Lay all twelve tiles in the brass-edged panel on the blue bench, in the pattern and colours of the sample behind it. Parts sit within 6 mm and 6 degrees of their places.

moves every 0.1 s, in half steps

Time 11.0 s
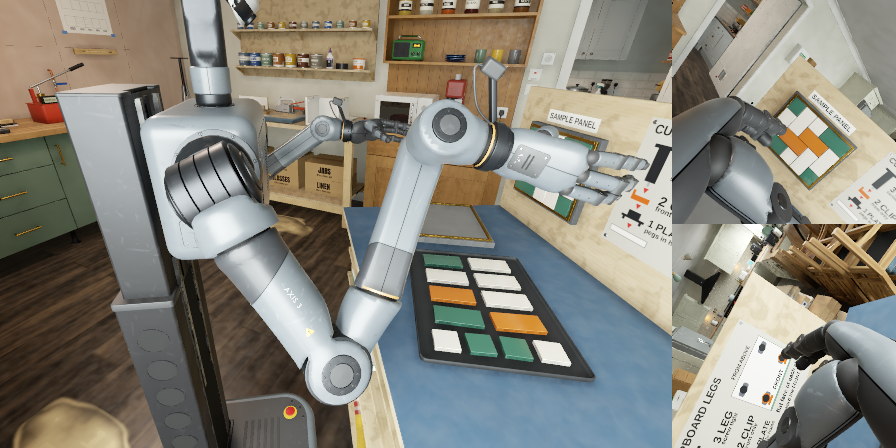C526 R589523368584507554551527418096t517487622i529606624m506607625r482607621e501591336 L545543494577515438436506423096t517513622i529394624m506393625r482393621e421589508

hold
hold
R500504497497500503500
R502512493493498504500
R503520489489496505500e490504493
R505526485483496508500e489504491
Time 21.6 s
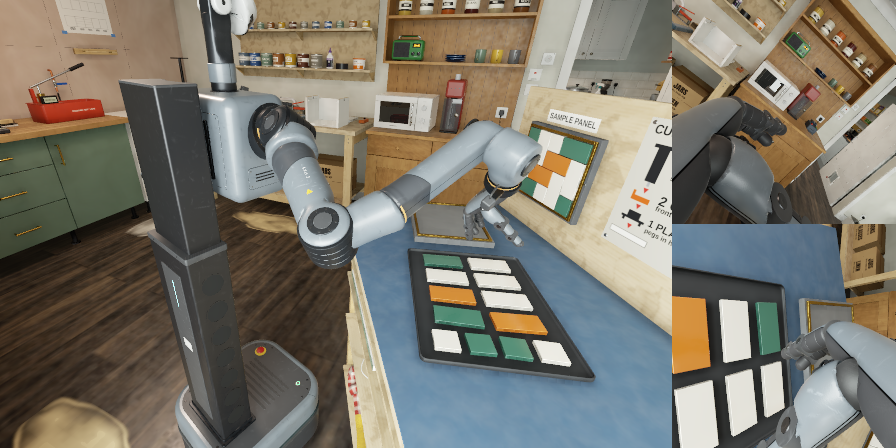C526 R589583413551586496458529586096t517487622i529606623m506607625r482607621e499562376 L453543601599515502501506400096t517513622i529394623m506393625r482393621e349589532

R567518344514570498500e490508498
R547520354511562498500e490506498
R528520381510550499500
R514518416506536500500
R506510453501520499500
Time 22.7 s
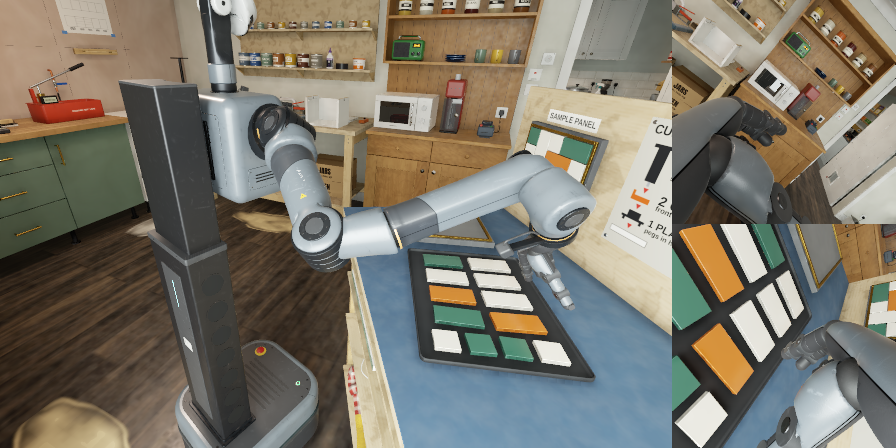C526 R600588376545587478510520598096t517487622i529606623m506607625r482607621e496564376 L453543601599515502501506400096t517513622i529394623m506393625r482393621e349589532

Rr502477499
Rr505443481
Rr504441456
Rr502462451
hold
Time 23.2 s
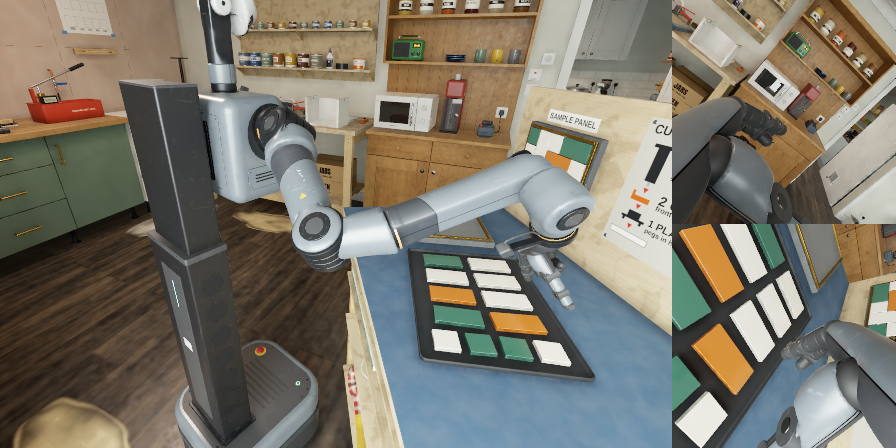C526 R600588376545587478510520598096t517487622i529606623m506607625r487540576e496564376 L453543601599515502501506400096t517513622i529394623m506393625r482393621e349589532

hold
Rr500500495
R500500500t500504501i500497501m500496500r500501496
Rt500509502i499491501m500491500
Rt500510501i499489501m500488500
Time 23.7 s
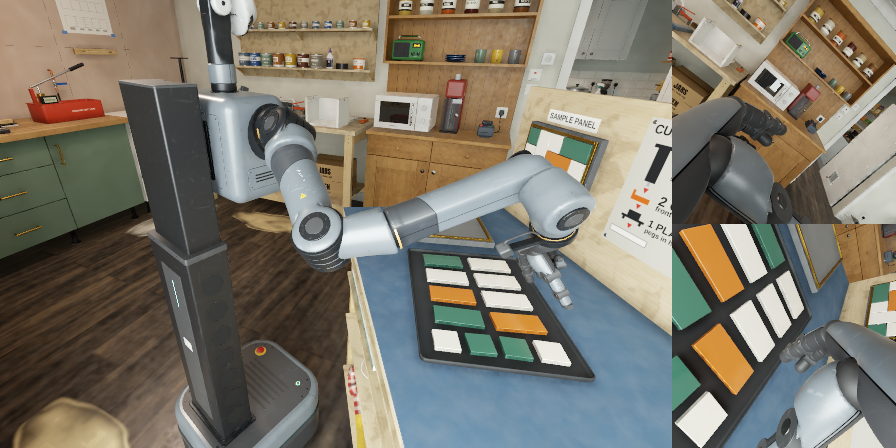C526 R600588376545587478510520598090t517493623i528599625m506601625r487540567e496564376 L453543601599515502501506400096t517513622i529394623m506393625r482393621e349589532

Rt500512501i499488500m500488500
Rt500512500i499489500m500488500
Ri499494500m500493500
Rt500513500i500494500m500494499r500500499
Rt500502500i500498500m500498500r500500501
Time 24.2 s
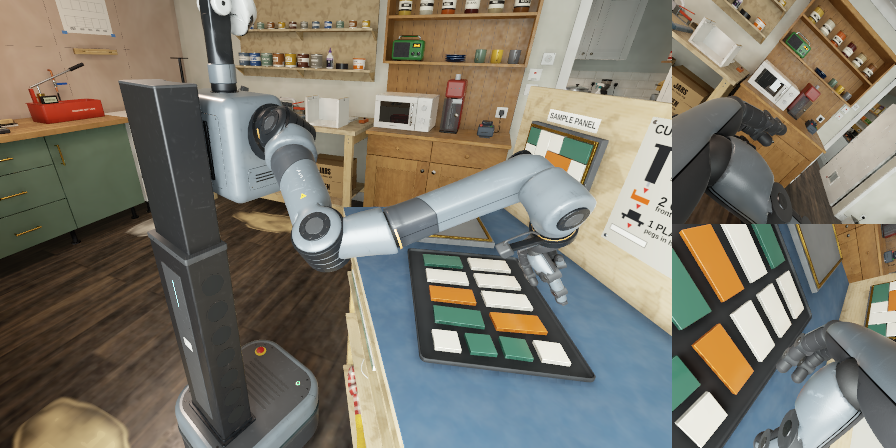C526 R600588376545587478510520598059t517510624i527586625m506586624r487540566e496564376 L453543601599515502501506400096t517513622i529394623m506393625r482393621e349589532

Rt500507500i500496500m500496500r500500499
Rt501520497i499489499m500489499r500500498
R497500500501502501500t500499500i500500499m500499500r500500501
R494500500i500502500r500500501
R489500497501500504500
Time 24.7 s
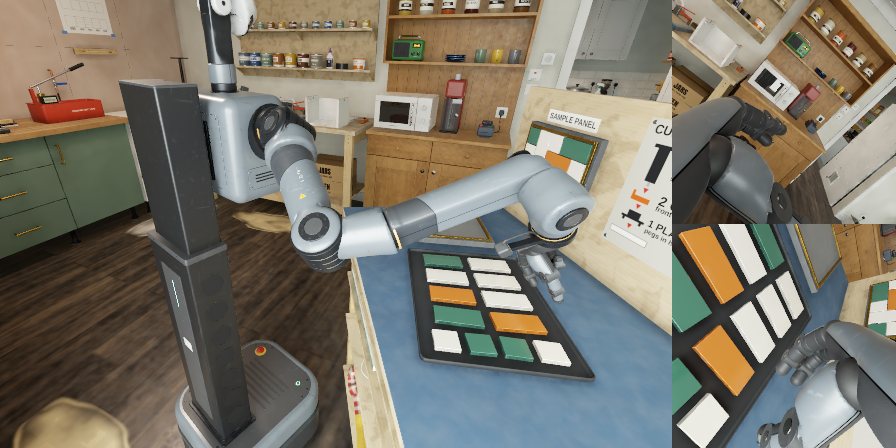C526 R599588376544587478511519598054t517513624i527583624m506583624r487540567e496564375 L453543601599515502501506400096t517513622i529394623m506393625r482393621e349589532

R476500495503500506500
R468500495
R459500492499500499500
R454500491497500497500
R454500491
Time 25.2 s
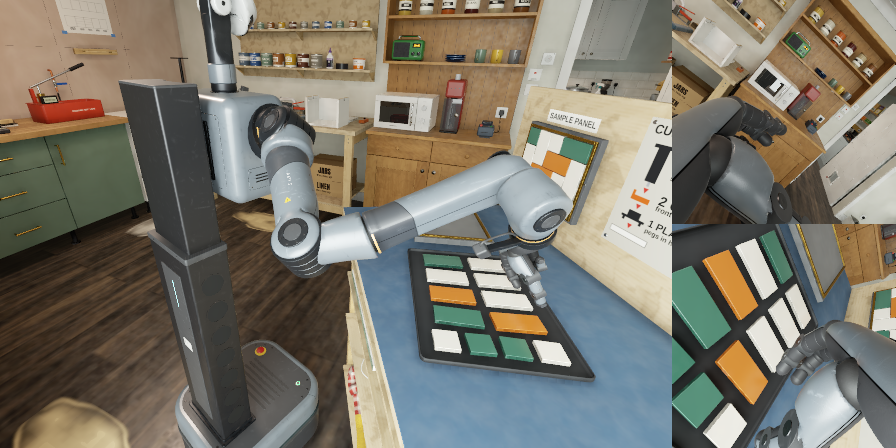C526 R589588374544587478511519598057t517510624i527583625m506584624r487540567e488566374 L453543601599515502501506400096t517513622i529394623m506393625r482393621e349589532

R455504493497500503500
R458516493500502508500
R459530492508504517500
R464546490516504529500
R469558491521506537500
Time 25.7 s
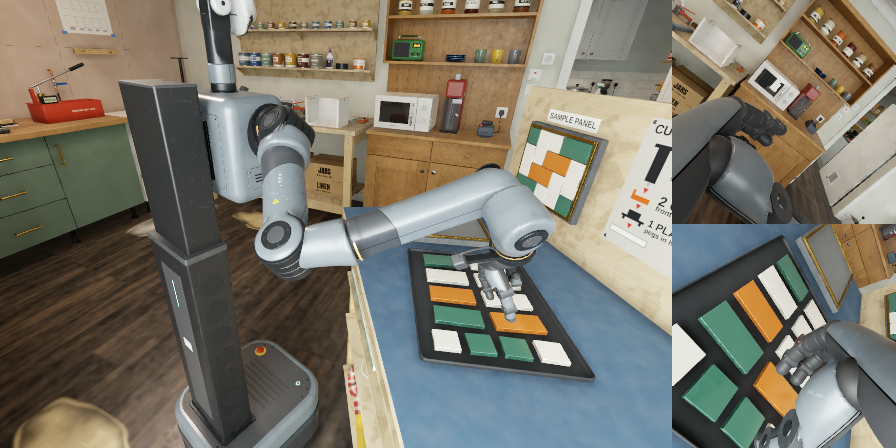C526 R577596372528595484511514598057t517510624i527583625m506584624r487540567e482567374 L453543601599515502501506400096t517513622i529394623m506393625r482393621e349589532

R478564491526504542500
R488560493526502539500
R495546494520502530500
R497530497514502520500
R499512499507500510500
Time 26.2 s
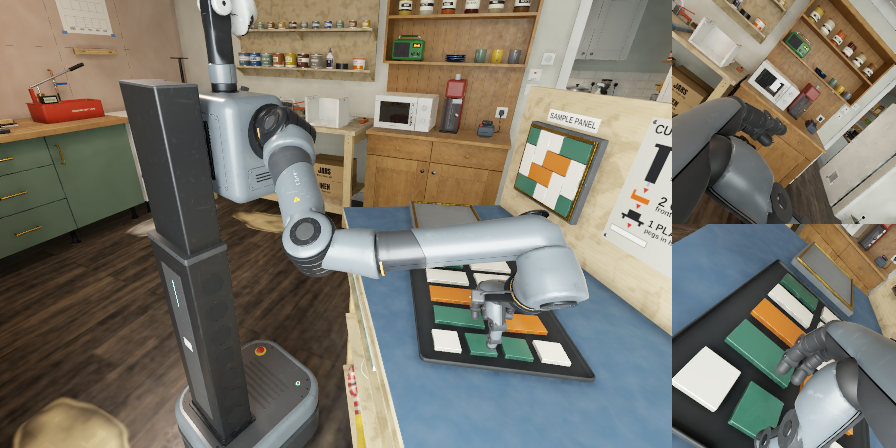C526 R573609371500600502512498599057t517510624i527583625m506584624r487540567e492566375 L453543601599515502501506400096t517513622i529394623m506393625r482393621e349589532

R500502500
hold
hold
R500510500497500500500
R500522503496500498500
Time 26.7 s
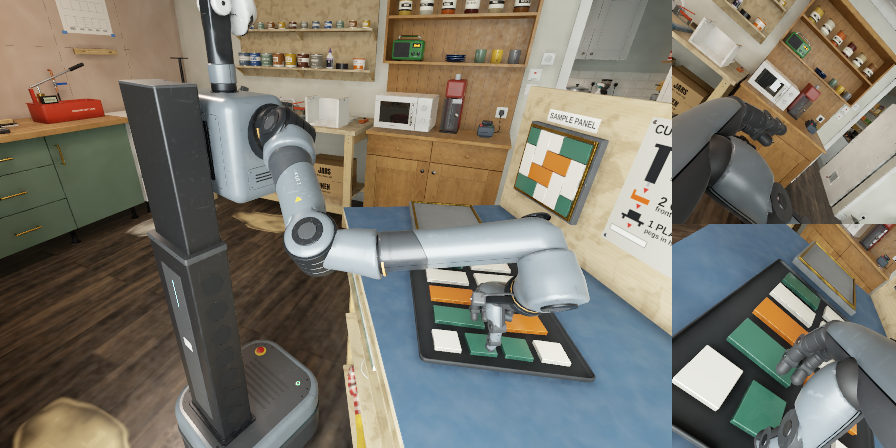C526 R573611371500600501511499599057t517510624i527583625m506584624r487540567e493566376 L453543601599515502501506400096t517513622i529394623m506393625r482393621e349589532

R500532503
R500534500
R501528499
R500520500t500503500i500497500m500497500
R500516500t500505500i500495500m500495500
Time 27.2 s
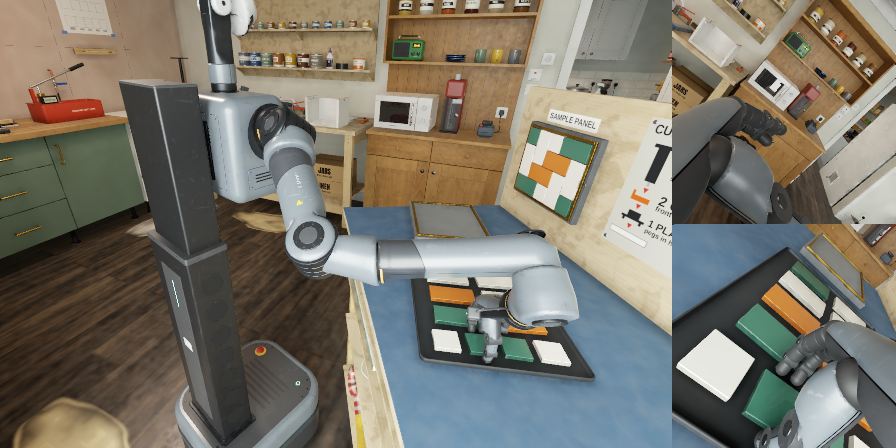C526 R573618371501600500511500599055t517510624i527582625m506583624r487540567e493568377 L453543601599515502501506400096t517513622i529394623m506393625r482393621e349589532

R500512500i500495500
Ri500495500m500495500
R500512500501500501500i500495500m500495500
Rm500495500
Rt501500500i500495500m500495500
Rm500501500
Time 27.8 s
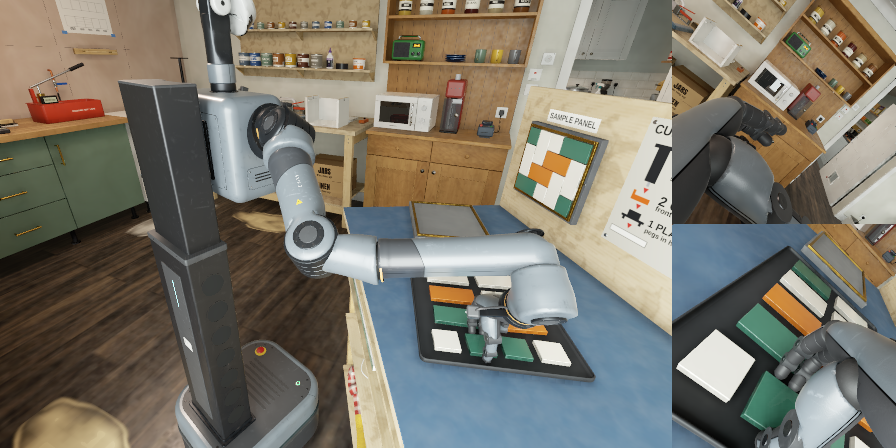C526 R573618372500600499511500599050t516510624i526577625m506575625r487540567e493568377 L452543602599515502501505400096t517513622i529394623m506393625r482393621e349589532

Rt500501500i500495500m500501500
Rt500501500i500495500
R500512497500500500500
Ri499494500
hold
Ri499494500
Ri499493499
Ri499492499
Ri500495499
R500512494t501506500m500498500
